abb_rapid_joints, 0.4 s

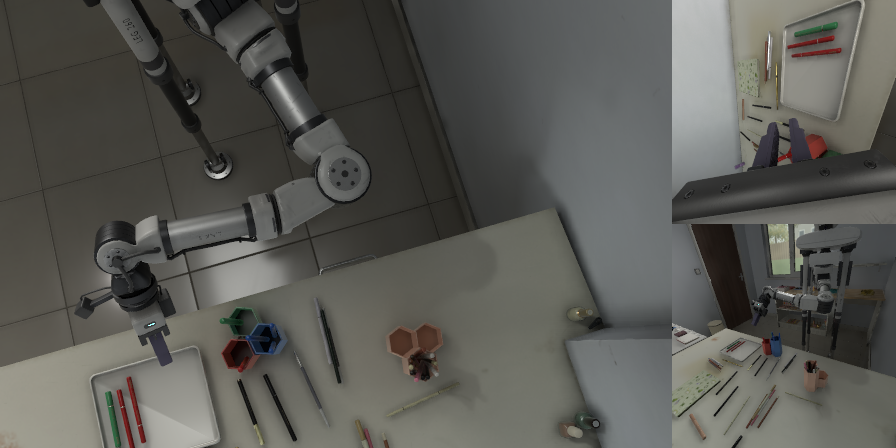R joints -14 79 86 117 145 95 -11, 704 -348 165, 71 -19 -68, -71 -15 -69, 16. Torso joints 604. Camera 832 -70 1258, -17 8 -98, 45 89 -1
MoveAbsJ [-13.6,78.7,85.7,117.4,145.1,94.6,-11.0], vmax, fine, tool0;
g_MoveTo 15.8;
Set_torso [604.5];

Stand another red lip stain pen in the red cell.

MoveAbsJ [1.5,78.6,92.2,102.2,147.9,91.8,-66.5], vmax, fine, tool0;
